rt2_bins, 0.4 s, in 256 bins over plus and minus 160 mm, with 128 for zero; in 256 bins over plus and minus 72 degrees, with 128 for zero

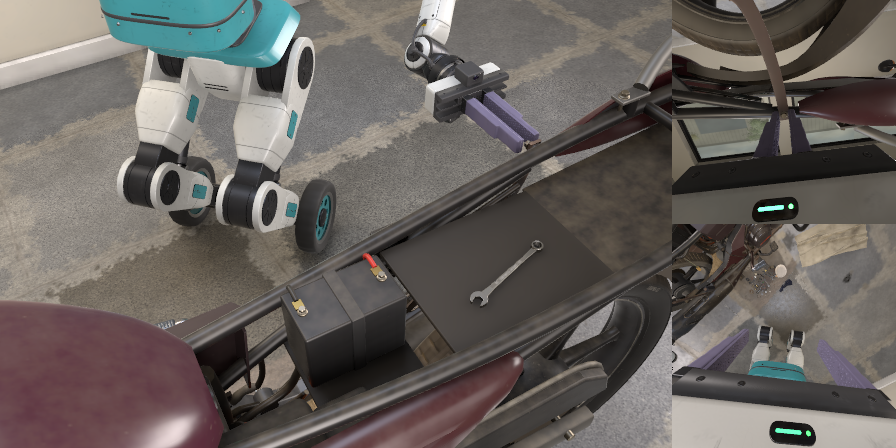R 373 10 1042, 0 0 -100, 0 -100 0, 128. L 285 702 763, 70 71 -1, -71 70 0, 17. Camera 1054 698 1354, -65 -25 -72, -31 95 -5

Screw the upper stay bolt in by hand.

0 128 128 128 128 128 128 0 128 128 128 128 128 128 255
